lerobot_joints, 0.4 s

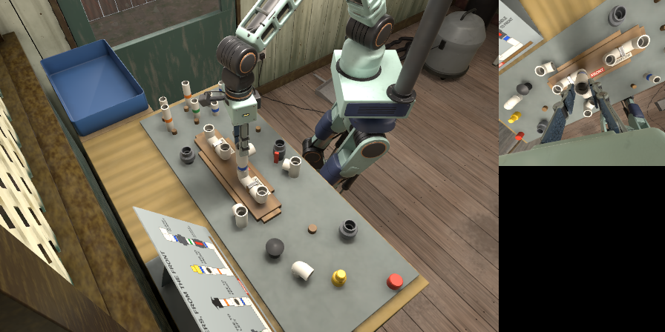R joints -42 30 2 91 -1 60 24, 411 363 200, 0 0 -100, 36 -93 0, 33. Torso joints 416. Base. Camera 362 1001 926, 3 -61 -79, -100 -3 -1
{"j1.pos": -41.9, "j2.pos": 29.5, "j3.pos": 2.3, "j4.pos": 90.8, "j5.pos": -1.2, "j6.pos": 59.6, "j7.pos": 23.6, "grip.pos": 24, "t1.pos": 415.6, "forward.pos": 0.0, "left.pos": 0.0, "turn_left.pos": 0.0}

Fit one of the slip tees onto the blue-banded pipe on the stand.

{"j1.pos": -41.8, "j2.pos": 31.3, "j3.pos": 2.3, "j4.pos": 91.7, "j5.pos": -1.2, "j6.pos": 57.4, "j7.pos": 23.6, "grip.pos": 0, "t1.pos": 414.9, "forward.pos": -0.1, "left.pos": 0.1, "turn_left.pos": 0.0}
